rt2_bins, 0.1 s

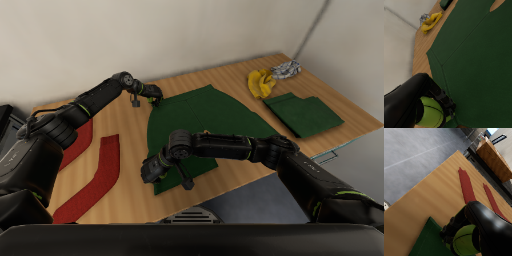R 255 126 839, 7 2 -100, -38 93 -1, 0, tips 12 42 123, 22 48 125, 3 50 125, -12 51 122, -27 52 110. L 641 184 838, 19 7 -98, -40 92 -1, 0, tips 13 -39 124, 21 -48 125, 4 -50 125, -12 -51 122, -28 -53 109. Base. Head 0 54. Camera 96 1 1388, 58 0 -81, 0 -100 0

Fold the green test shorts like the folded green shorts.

0 129 127 128 128 128 128 255 128 126 128 128 129 128 128 130 128 128 130 128 128 130 128 128 127 128 128 128 128 255 128 130 129 128 127 128 128 126 128 128 126 128 128 126 128 128 128 128 128 128
